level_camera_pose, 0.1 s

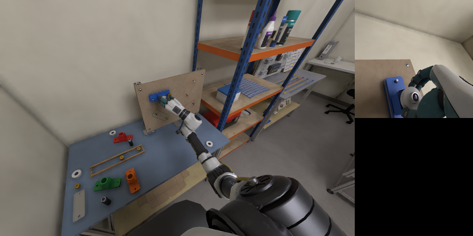R -81 398 599, -51 0 86, -61 -71 -37, 39, tips 17 18 124, 25 71 125, 7 72 124, -10 43 56, -22 42 51. Base. Head -30 42. Camera 1544, 0 67 74, 100 0 0
R480599400449500586439429463039t500500500i500500500m500500500r500500500l500500500 B500500500 E500500

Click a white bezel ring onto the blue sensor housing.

R479599401449500586439429464024t501537487i497483495m499483494l501500501
